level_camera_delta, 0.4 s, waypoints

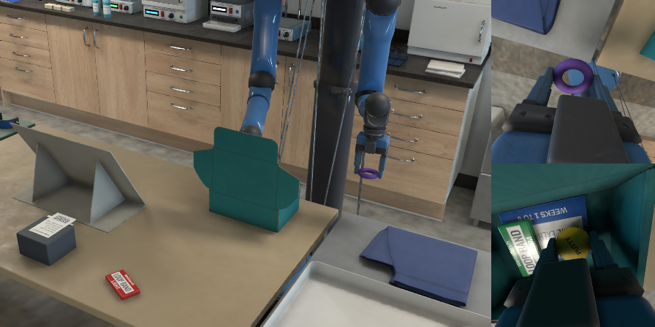R 14 976 1663, -11 97 -20, -88 0 48, 56. L 419 829 1614, -1 100 -6, -92 2 39, 66. Base. Camera 1007, 1 45 89, 100 -3 0

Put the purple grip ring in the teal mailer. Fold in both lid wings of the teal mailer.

R500500500500500500532 L500500500500500500490 B500500500
